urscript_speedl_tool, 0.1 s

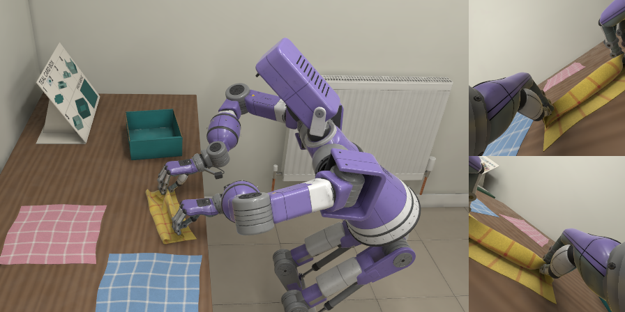R -180 1017 1356, -50 85 -16, -81 -53 -27, 0, tips 15 36 125, 21 48 125, 8 50 127, -13 47 122. L -115 1017 1175, -52 85 -13, 82 53 20, 0, tips 13 -43 123, 21 -45 124, 1 -50 126, -12 -46 121. Base. Camera 1051, 3 54 84, 100 -6 0

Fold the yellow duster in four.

speedl(in_tool([-0.003, 0.020, 0.011, -0.08, 0.02, 0.01]), a=5) # right
rq_move(255) # right
set_thumb([0.000, 0.000, 0.000]) # right
set_index([0.000, 0.000, 0.000]) # right
set_middle([0.000, 0.000, 0.000]) # right
set_ring([0.000, 0.000, 0.000]) # right
speedl(in_tool([-0.006, -0.016, 0.012, 0.11, 0.04, -0.03]), a=5) # left
rq_move(255) # left
set_thumb([0.000, 0.000, 0.000]) # left
set_index([0.000, 0.000, 0.000]) # left
set_middle([0.000, 0.000, 0.000]) # left
set_ring([0.000, 0.000, 0.000]) # left
set_base([0.000, 0.000, 0.00])
